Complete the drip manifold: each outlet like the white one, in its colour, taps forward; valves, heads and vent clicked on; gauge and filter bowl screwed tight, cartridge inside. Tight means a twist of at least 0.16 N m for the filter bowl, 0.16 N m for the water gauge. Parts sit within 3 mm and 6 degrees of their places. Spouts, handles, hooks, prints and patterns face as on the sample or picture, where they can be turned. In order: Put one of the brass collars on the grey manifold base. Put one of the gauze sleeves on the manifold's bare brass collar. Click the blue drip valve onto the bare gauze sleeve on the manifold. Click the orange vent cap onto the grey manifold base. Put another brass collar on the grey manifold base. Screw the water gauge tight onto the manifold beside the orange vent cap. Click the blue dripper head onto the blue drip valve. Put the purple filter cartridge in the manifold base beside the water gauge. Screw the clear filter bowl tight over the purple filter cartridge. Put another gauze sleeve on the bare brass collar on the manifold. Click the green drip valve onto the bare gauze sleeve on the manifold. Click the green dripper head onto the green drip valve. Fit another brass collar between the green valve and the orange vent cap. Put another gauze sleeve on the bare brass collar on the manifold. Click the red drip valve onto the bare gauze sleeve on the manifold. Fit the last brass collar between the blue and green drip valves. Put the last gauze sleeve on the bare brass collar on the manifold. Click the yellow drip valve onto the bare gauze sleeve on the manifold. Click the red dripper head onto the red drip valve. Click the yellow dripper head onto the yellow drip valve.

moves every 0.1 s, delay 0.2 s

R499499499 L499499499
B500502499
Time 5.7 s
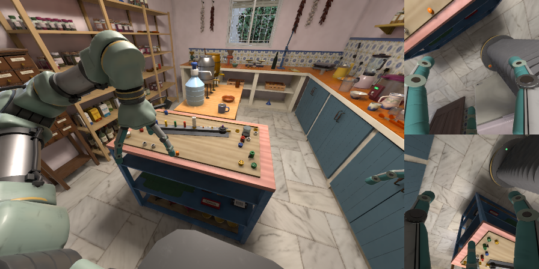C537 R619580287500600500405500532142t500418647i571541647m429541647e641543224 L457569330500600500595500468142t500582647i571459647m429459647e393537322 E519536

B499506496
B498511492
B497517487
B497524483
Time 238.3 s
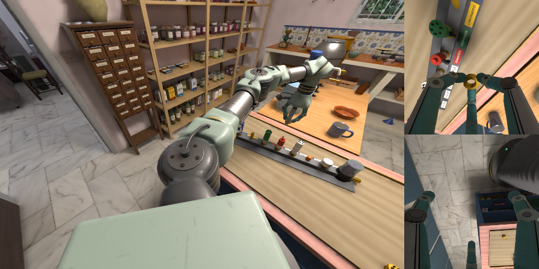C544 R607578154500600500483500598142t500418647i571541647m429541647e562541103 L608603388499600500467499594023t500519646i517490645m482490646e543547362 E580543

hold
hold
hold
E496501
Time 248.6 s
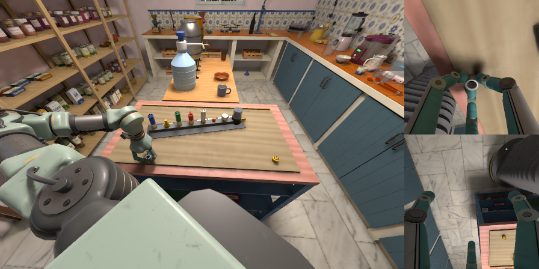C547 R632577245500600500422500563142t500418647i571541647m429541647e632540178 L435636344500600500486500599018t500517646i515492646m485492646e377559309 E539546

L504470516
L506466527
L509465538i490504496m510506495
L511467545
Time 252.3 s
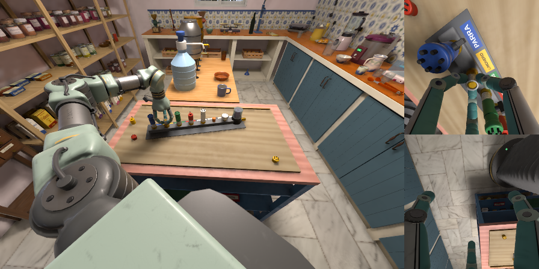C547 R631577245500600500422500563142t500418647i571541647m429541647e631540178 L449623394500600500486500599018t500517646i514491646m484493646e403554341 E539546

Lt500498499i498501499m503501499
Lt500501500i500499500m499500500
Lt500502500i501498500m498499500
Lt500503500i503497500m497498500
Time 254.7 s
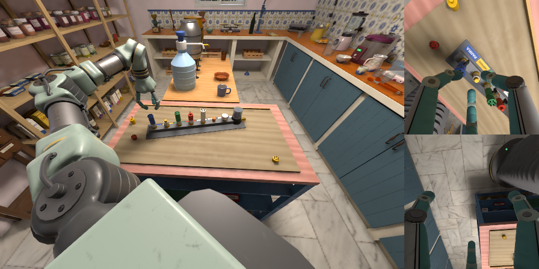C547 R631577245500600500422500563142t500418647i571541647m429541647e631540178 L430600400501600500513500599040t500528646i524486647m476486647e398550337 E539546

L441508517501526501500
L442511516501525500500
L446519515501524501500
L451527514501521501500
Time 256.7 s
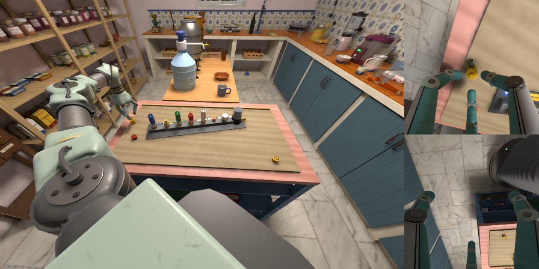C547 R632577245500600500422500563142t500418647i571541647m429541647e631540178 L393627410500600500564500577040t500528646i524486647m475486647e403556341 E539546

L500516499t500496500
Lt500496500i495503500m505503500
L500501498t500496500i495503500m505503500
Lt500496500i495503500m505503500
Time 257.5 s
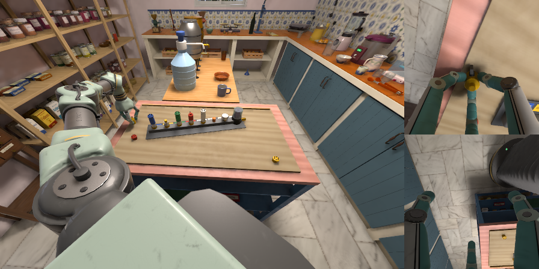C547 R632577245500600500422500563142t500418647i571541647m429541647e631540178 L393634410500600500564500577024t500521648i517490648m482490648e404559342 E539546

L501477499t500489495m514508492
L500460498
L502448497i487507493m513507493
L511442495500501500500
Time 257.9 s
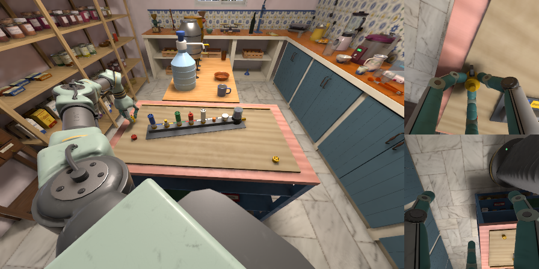C547 R632577245500600500422500563142t500418647i571541647m429541647e631540178 L393627410500600500564500577022t500520646i516491646m484491646e403557340 E539546

L522443493500502500500
L538452490500504500500
L550463487500505500500
L559474484500506500500
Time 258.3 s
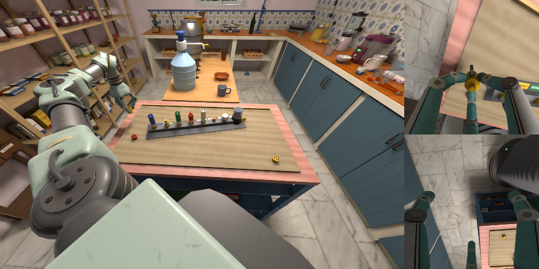C547 R632577245500600500422500563142t500418647i571541647m429541647e632540178 L400608408500600500566500576022t500520646i516491646m484491646e398552337 E539546

L562481483499506500500
Re500501502 L563485483499507500500e506493505
L564486483500507499500
L564488483500507499500
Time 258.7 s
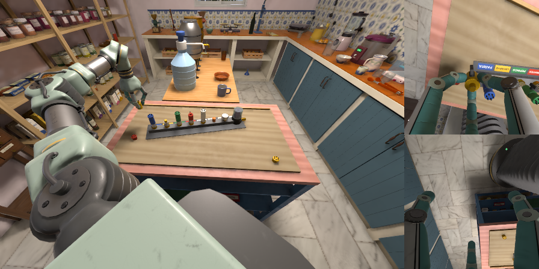C547 R632577245500600500422500563142t500418647i571541647m429541647e631540178 L421601403499600500571500570022t500520646i516491646m484491646e398551337 E539546

L562493483500507500500
L553501485499506500500
L540510488499504500500
L524517489500502499500i488508494
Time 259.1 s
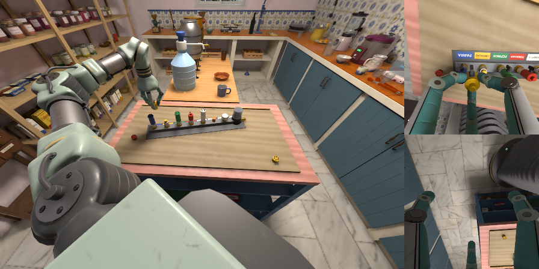C547 R631577245500600500422500563142t500418647i571541647m429541647e631540178 L443599398499600501577500564022t500520646i516491646m484491646e402549340 E539546

L511519489500501499500
L503514492
L500506495
hold
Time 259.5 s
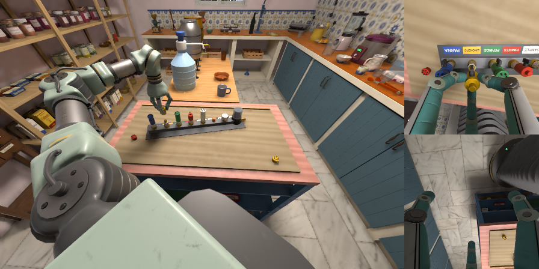C547 R631577245500600500422500563142t500418647i571541647m429541647e631540178 L449605394500600500578500562022t500520646i516491646m484491646e402550341 E539546

hold
hold
L499506499500501500500
L498514499500502500500
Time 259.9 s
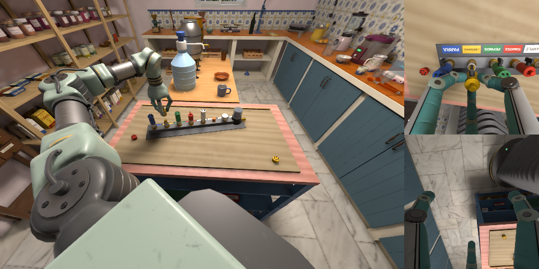C547 R631577245500600500422500563142t500418647i571541647m429541647e631540178 L449606394500600500578500562022t500520646i516491646m484491646e402550341 E539546

L498520499m512508493
L499521499
L500517499
L500512498
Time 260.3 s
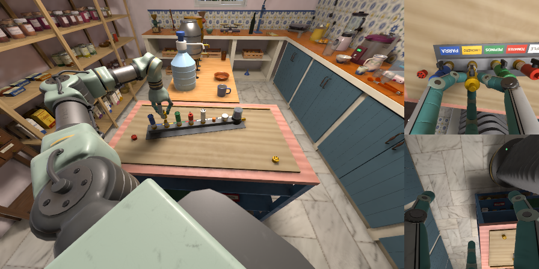C547 R631577245500600500422500563142t500418647i571541647m429541647e631540178 L449612394500600500579500561022t500520646i516491646m484491646e402552341 E539546

L500507499
L500504499
hold
hold
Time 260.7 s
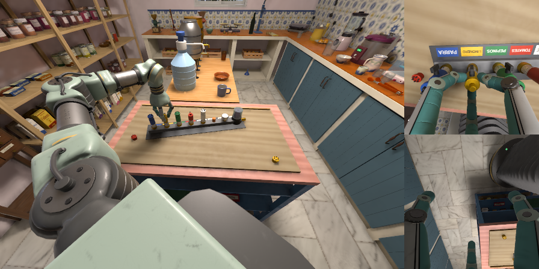C547 R631577245500600500422500563142t500418647i571541647m429541647e631540178 L449616394500600500579500561022t500520646i516491646m484491646e402552341 E539546

hold
L500502498t500481490i477513485m522514486
L500505498t500470481i465520471m534520472
L500509498t500466477i461522465m538523466
L499512498t500467478
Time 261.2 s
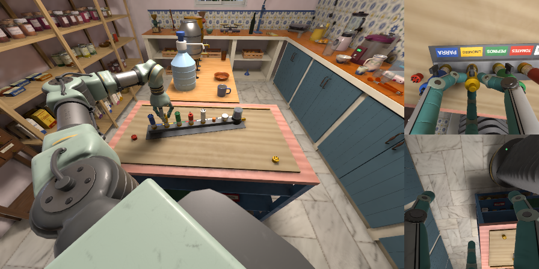C547 R631577245500600500422500563142t500418647i571541647m429541647e631540178 L449617394500600500579500561021t500520645i515491645m484491646e402553341 E539546

L499515498m538523466
L499517498i463524467
L499516498t500469480i462523466m539522465
L499512498
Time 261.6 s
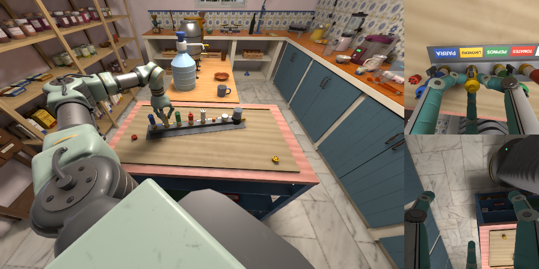C547 R632577245500600500422500563142t500418647i571541647m429541647e631540179 L449619395500600501579499561020t500518644i515490645m484491645e402553342 E539546

L498508498
L498502498
L498498498
L499496498
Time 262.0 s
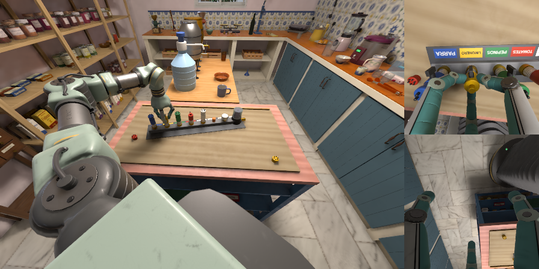C547 R632577245500600500422500563142t500418647i571541647m429541647e631540179 L449618395500600501579499561020t500518644i515490645m484491645e403553342 E539546

L499495498
hold
hold
hold
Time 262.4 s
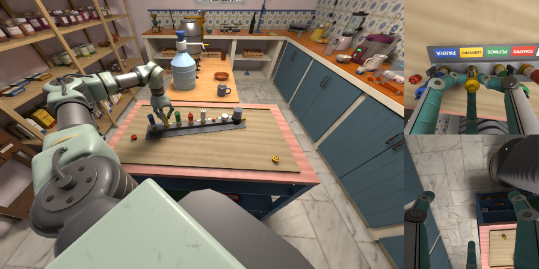C547 R631577245500600500422500563142t500418647i571541647m429541647e631540178 L449618394500600500579500561020t500519645i515490645m484491645e402553340 E539546

Lt500483491i478513486m523513486
Lt500499500i499500500m501500500
Lt500501500i501499500m499499500
L500496498t500502500i502499500m498499500
Lt500502499i502498499m498498499
Lt500502499i503498499m497498499
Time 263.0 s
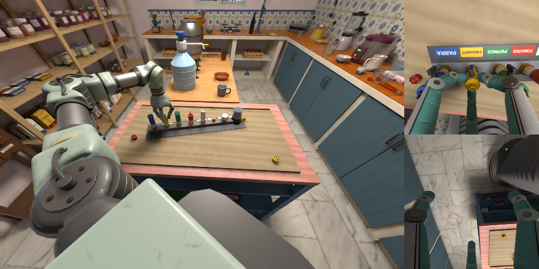C547 R631577245500600500422500563142t500418647i571541647m429541647e631540178 L449618394500600500579500561026t500522646i517489646m482490646e402553341 E539546

Lt500502499
hold
L500498499t500501501i503499501m497499501
L500497499t500501501i503499501m497498501
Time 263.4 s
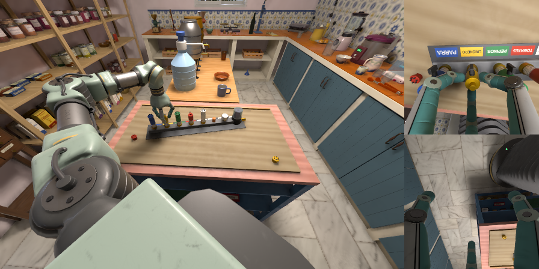C547 R631577245500600500422500563142t500418647i571541647m429541647e631540178 L449617394500600500579500561032t500525645i520488645m479488645e402553341 E539546

L500492499t500502501i503499501
L500485499t500502501
L498474498t500502501i502499501
L494462497
L484457493m499499500
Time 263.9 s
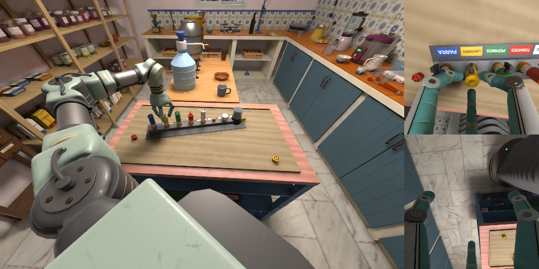C547 R631577245500600500422500563142t500418647i571541647m429541647e631540178 L449613394500600500579500561037t500527646i523487646m477487646e402552341 E539546

L469462488
L455474483
L446485481
L443495480
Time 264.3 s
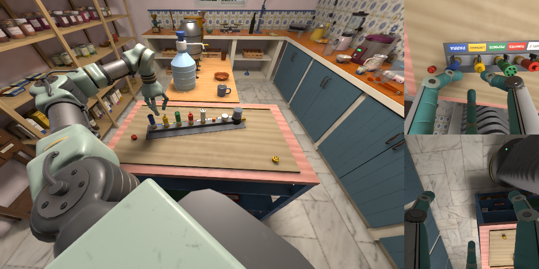C547 R631577245500600500422500563142t500418647i571541647m429541647e631540178 L439600391500600500579500561039t500528647i524486647m476486646e396551335 E539546

L443502480e473513467
L445509480e475515467
L447515480e478516467
L455526483e481514470
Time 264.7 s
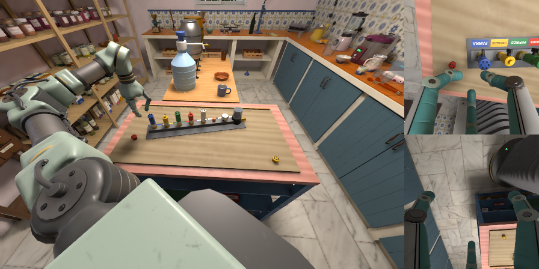C547 R632576245500600500422500563142t500418647i571541647m429541647e632540178 L420600384500600500579500561039t500528647i524486647m476486646e386554324 E539546

L467538487e487514477
L480546491
L491543496
L498536496
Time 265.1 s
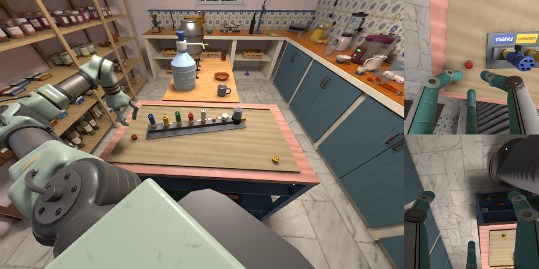C547 R632577245500600500422500563142t500418647i571541647m429541647e632540178 L407612379500600500579500561039t500528647i524486647m476486646e380560315 E539546

L501529493
L501520491
L501510493
hold
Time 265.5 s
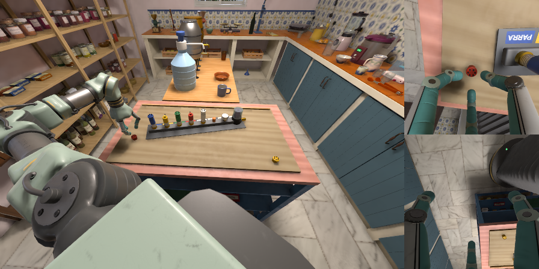C547 R632577245500600500422500563142t500418647i571541647m429541647e632540178 L406624378500600500579500561039t500528647i524486647m476486646e379562312 E539546

hold
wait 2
L499506500
L499513500e502504503
L499520500e502507502
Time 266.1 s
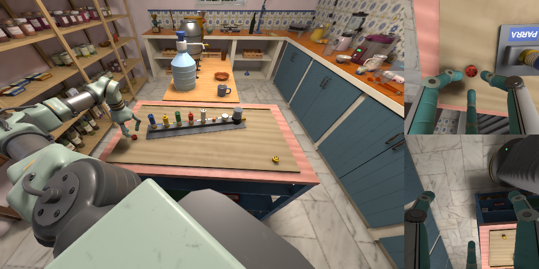C547 R632577245500600500422500563142t500418647i571541647m429541647e632540178 L406626377500600500579500561039t500528647i524486647m476486646e379563312 E539546

L500521500t500496500i496502500m503502500
L500518499t500495500i496503500
L500513499t500495500i496503500m503502500
Lt500495500i496503500m503502500
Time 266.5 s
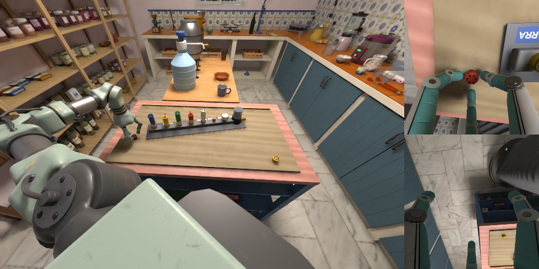C547 R632576245500600500422500563142t500418647i571541647m429541647e632540178 L406633378500600500579500561034t500525647i521487647m478487646e380565313 E539546

L500502499t500495500i495503500m503502500
Lt500495500m503502500
Lt500500499i499500500m501501501
Lt500496498i494504497m505503498
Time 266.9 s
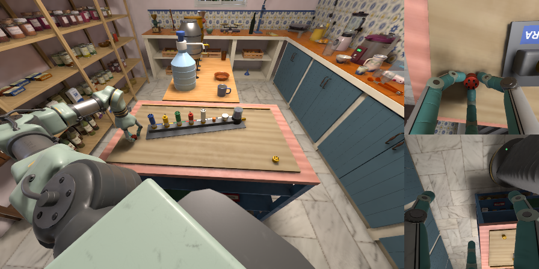C547 R632577245500600500422500563142t500418647i571541647m429541647e632540178 L406635378500600500579500561027t500520647i518489647m480488647e380565313 E539546

L499497498t500492496i489507494m510506495
L499489498t500488495i485509492m514508493
L500478499t500490496i488507494m511506495
L500463499t500492497i490505495m508505496
L501451499e499491500
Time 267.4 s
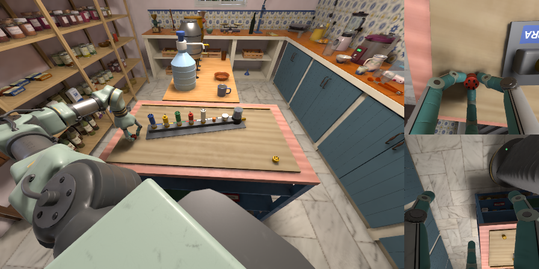C547 R632576245500600500422500563142t500418647i571541647m429541647e632540178 L406632377500600500579500561024t500519646i517490646m481489646e380564313 E539546

L501442499e500490502
L504439500t500492497i489507495m510506496e502488506
L515444504t500490496i488508494m512506494
L530452508t500489495i487508493m513507493
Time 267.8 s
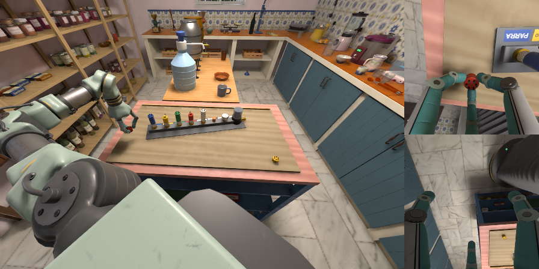C547 R632577245500600500422500563142t500418647i571541647m429541647e632540178 L406614378500600500579500561025t500519646i517490646m481489646e379561313 E539546

L544465513500499500500
L553476516t500493497i491506496m508505497
L557487517500498500500
L559492518
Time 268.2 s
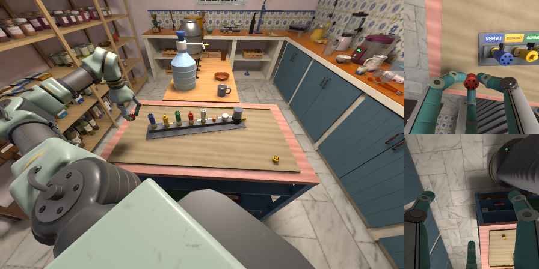C547 R632577245500600500422500563142t500418647i571541647m429541647e632540178 L419600382500600500579500562024t500519646i517490646m481489646e385555322 E539546

L559495518500498500500m509505496
L560495518
L560495517
L559495517500499500500e542486534
